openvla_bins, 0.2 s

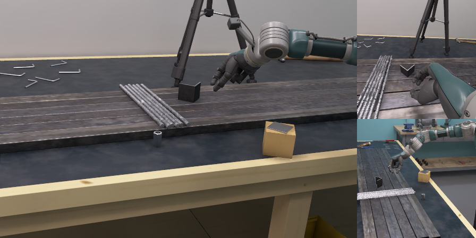R 104 -92 1352, -59 74 32, 2 -39 92, 16, tips 15 32 124, 23 62 125, 6 63 125, -10 40 65, -21 39 59. Camera 1353, 7 -93 -36

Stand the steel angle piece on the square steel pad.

116 121 142 125 152 141 54 128 128 128 128 128 128 127 128 128 128 128 128 128 128 128
